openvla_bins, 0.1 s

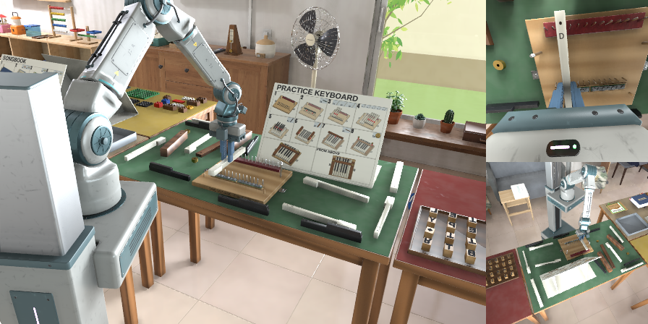R -53 -15 1369, -2 90 43, 88 22 -42, 14. Base. Camera 1431, 2 -90 -43

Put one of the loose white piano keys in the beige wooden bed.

128 130 129 128 128 128 0 128 128 128
